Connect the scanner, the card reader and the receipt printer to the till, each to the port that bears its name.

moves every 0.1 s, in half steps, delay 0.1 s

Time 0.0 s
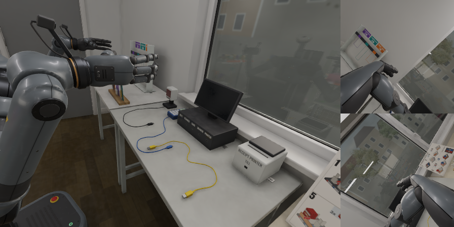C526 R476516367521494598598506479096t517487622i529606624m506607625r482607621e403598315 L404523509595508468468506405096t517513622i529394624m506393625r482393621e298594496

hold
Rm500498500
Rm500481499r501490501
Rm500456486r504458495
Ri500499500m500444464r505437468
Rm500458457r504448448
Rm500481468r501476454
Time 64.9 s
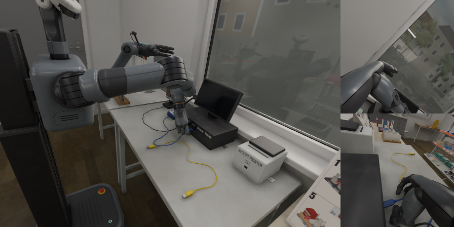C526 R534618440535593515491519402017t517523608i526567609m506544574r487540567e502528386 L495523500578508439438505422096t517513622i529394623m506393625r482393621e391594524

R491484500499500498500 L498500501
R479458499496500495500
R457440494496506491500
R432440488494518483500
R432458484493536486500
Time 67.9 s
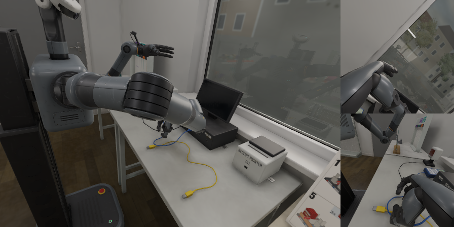C526 R498610419460590483476508597015t517525607i526568609m506544575r487540567e489530334 L494523500578508439438506422096t517513622i529394623m506393625r482393621e391594524

hold
L499500498
R496504497
R487516491
R476528483
R467540478
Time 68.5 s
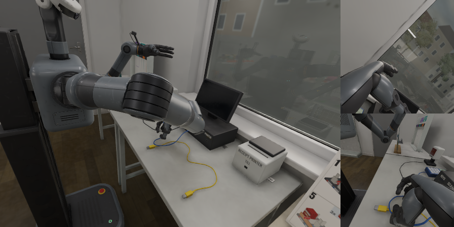C526 R496613417460590483476508597015t517525607i526568609m506544575r487540567e489530334 L494523500579508439438505422096t517513622i529394623m506393625r482393621e391594524

R466548476
R474552483
R485552492
R492542497
R496528497
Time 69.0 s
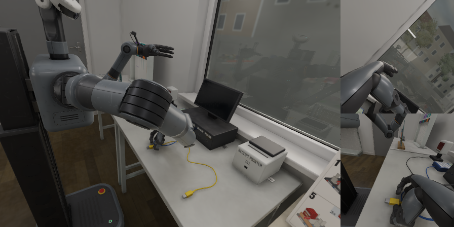C526 R490626413460590482476508597015t517525607i526568609m506544575r487540567e489534332 L494523500578508439438506422096t517513622i529394623m506393625r482393621e391594524

R499514498
hold
hold
hold
Rt500503501i500497500
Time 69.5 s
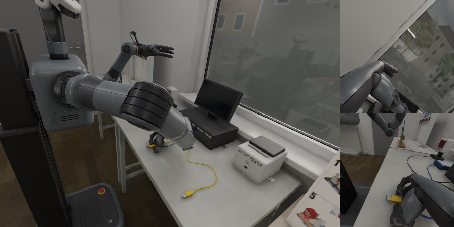C526 R490628413460590483476508597015t518525607i526567609m506544574r487540567e489535333 L494523500578508439438506422096t517513622i529394623m506393625r482393621e391594524

R500502500t500505500i500495500
hold
Ri499495500
Ri499495500
Rt499502501i499495500
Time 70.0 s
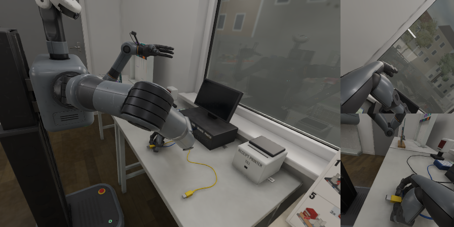C526 R490628413460590483476508597007t518529607i525561609m506544574r487540567e489535333 L494523500578508439438506422096t517513622i529394623m506393625r482393621e391594524

Rt499502501i499495500
Rt499498501i499495500
Rt500504498i500495497r500500499
R499502498t501513495i499488492m500500497r500500497
R499500498t503521491i499482487
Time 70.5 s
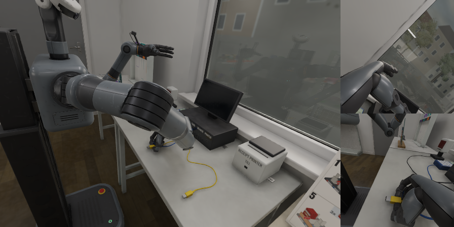C526 R490628413460590483476508597004t518530607i525556609m506543574r487541566e489535333 L494523500578508439438506422096t517513622i529394623m506393625r482393621e391594524

Rt503521490i499481487m500500497r500500497
R500502500t503521490m500500497r500500497
Rm500500497r500500497
Rm500500497r500500497
Rt505521490i499481487m500500497r500500497
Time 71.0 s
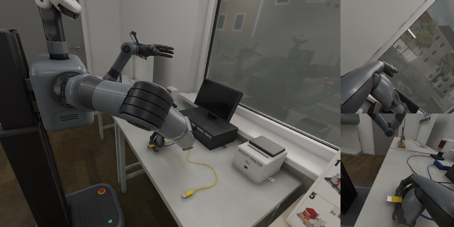C526 R489628413460590483476508597002t516532607i525556609m506544569r487541561e489535332 L494523500578508439438506422096t517513622i529394623m506393625r482393621e391594524

hold
R498500496500498500500m500500497r500501497
R487490482500488500500
R478478468500474500500
R486468462499454498500t506519491i499482488m500501498r500501499
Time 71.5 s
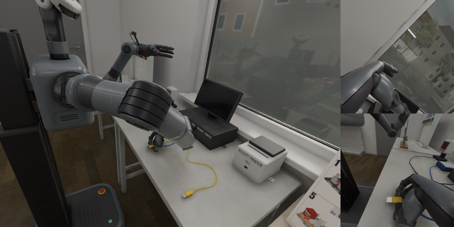C526 R488626410461590480470508595000t514533607i525555609m506544565r487542557e488534332 L495523500579508439438505422096t517513622i529394623m506393625r482393621e391594524

R502466462497438499500t506519490i498481487
R518470467498428501500t507520489r500501499
R526476475498426501500t507520490
R527482478498426501500i498481486
R531484481498426501500e531496552
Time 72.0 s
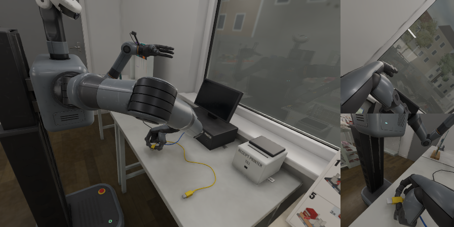C526 R491619401479590462422508562000t513533606i525555609m506545563r486543556e492533336 L495523500579508439438505422096t517513622i529394623m506393625r482393621e391594524

R532488485497424499500e529490557
R535490485497424499500
R535492485498426501500
R536492487500426500500
R535494490499426498500
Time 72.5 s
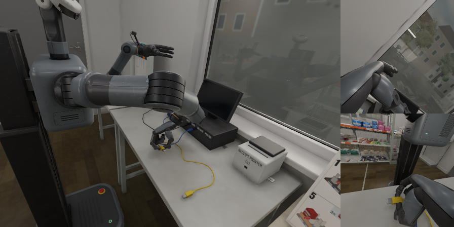C526 R501616396507590456400508499000t513533606i525555609m506545563r486543556e498532349 L495523500579508439438505422096t517513622i529394623m506393625r482393621e391594524

R536494492499424498500
R538496495498424501500
R538498500498426501500e504482522
R537498502499426498500e501480520
R538498506499426498500e499482512
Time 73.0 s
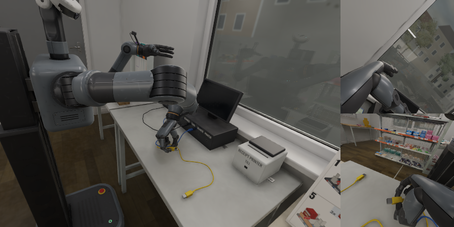C526 R512615395533590471423507436000t513533606i525555609m506545563r486543556e500529356 L495523500579508439438505422096t517513622i529394623m506393625r482393621e391594524

R538500511498426501500e499486507
R541502516498426501500e497484504
R542506518498428501500e496486500
R546508522500428500500e494486496
R550510527500428500500
